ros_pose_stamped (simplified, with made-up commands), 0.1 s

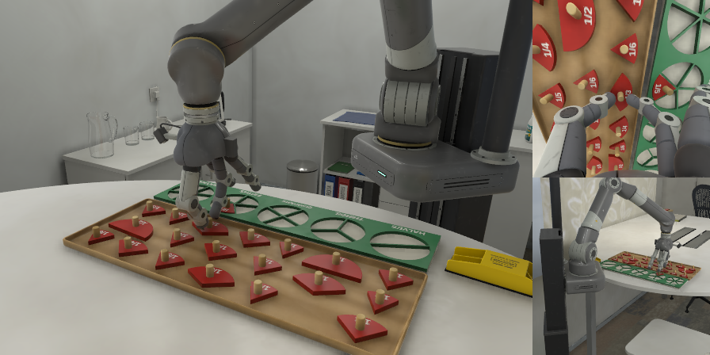R 559 157 43, -4 -4 -100, -70 -71 6, 18, tips 0 -22 176, 30 121 161, 0 19 178, -30 122 159. Base. Camera 666 904 393, -26 -90 -35, -96 27 1
pose: {position: {x: 0.5592, y: 0.1570, z: 0.0427}, orientation: {x: 0.924, y: -0.380, z: -0.009, w: 0.028}}
gripper: {position: 0.0175}
thumb: {thumb_x: 0.0000, thumb_y: -0.0219, thumb_z: 0.1758}
index: {index_x: 0.0303, index_y: 0.1206, index_z: 0.1607}
middle: {middle_x: 0.0000, middle_y: 0.0189, middle_z: 0.1778}
ring: {ring_x: -0.0303, ring_y: 0.1224, ring_z: 0.1586}
base: {forward: 0.0000, left: 0.0000, turn_left: 0.000}

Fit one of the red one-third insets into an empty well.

pose: {position: {x: 0.5593, y: 0.1572, z: 0.0386}, orientation: {x: 0.923, y: -0.385, z: -0.010, w: 0.027}}
gripper: {position: 0.0126}
thumb: {thumb_x: 0.0000, thumb_y: -0.0189, thumb_z: 0.1758}
index: {index_x: 0.0303, index_y: 0.1246, index_z: 0.1567}
middle: {middle_x: 0.0000, middle_y: 0.0168, middle_z: 0.1771}
ring: {ring_x: -0.0303, ring_y: 0.1243, ring_z: 0.1566}
base: {forward: 0.0001, left: 0.0000, turn_left: 0.000}
